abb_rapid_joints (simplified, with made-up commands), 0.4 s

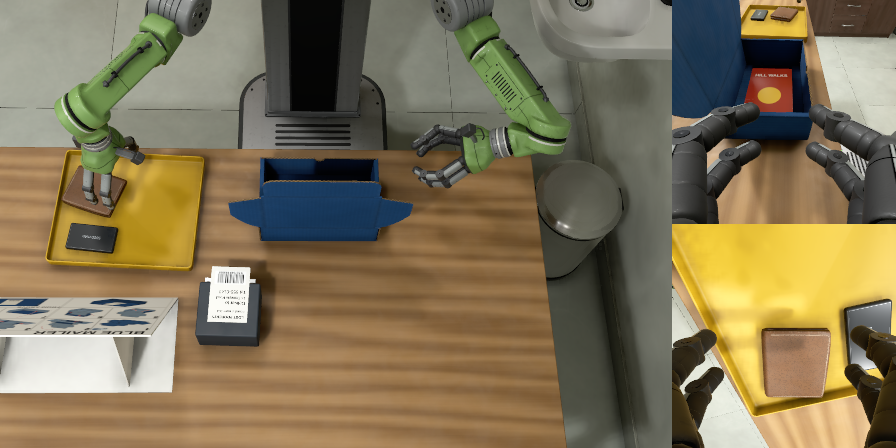R joints 29 -5 72 38 50 -133 38, 485 -419 915, 0 1 -100, 95 -31 0, 110, tips 18 -63 147, 18 63 147, -18 63 147, -18 -63 146. L joints 30 -5 81 11 120 -151 43, 479 205 972, 0 -88 -47, -100 0 -1, 40, tips 18 28 146, 18 -28 147, -18 -28 147, -18 28 147. Torso joints 737. Base. Camera 1232 -40 2399, -40 4 -92, 2 100 4
T_ROB_R: MoveAbsJ [29.2,-4.5,71.6,37.9,49.5,-132.6,37.6], v10, fine, tool0;
T_ROB_R: g_MoveTo 109.7;
T_ROB_R: Set_thumb [18.4,-63.0,146.8];
T_ROB_R: Set_index [18.4,62.7,146.8];
T_ROB_R: Set_middle [-18.4,62.5,147.0];
T_ROB_R: Set_ring [-18.4,-63.2,146.5];
T_ROB_L: MoveAbsJ [30.2,-5.5,80.7,10.8,120.0,-151.2,43.2], v10, fine, tool0;
T_ROB_L: g_MoveTo 39.5;
T_ROB_L: Set_thumb [18.4,27.7,146.5];
T_ROB_L: Set_index [18.4,-27.9,146.6];
T_ROB_L: Set_middle [-18.4,-27.9,146.6];
T_ROB_L: Set_ring [-18.4,28.0,146.7];
Set_torso [737.4];
Set_base [0.0,0.0,0.0];

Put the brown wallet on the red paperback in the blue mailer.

T_ROB_R: MoveAbsJ [35.3,3.6,64.7,34.7,46.5,-128.9,31.4], v200, fine, tool0;
T_ROB_R: g_MoveTo 109.8;
T_ROB_R: Set_index [18.4,62.2,146.7];
T_ROB_R: Set_middle [-18.4,62.3,146.9];
T_ROB_R: Set_ring [-18.4,-63.4,146.4];
T_ROB_L: MoveAbsJ [30.2,-5.4,80.6,10.6,120.1,-151.4,43.2], v10, fine, tool0;
T_ROB_L: Set_thumb [18.4,27.6,146.9];
T_ROB_L: Set_index [18.4,-27.8,146.5];
T_ROB_L: Set_middle [-18.4,-27.8,146.5];
T_ROB_L: Set_ring [-18.4,28.4,146.9];
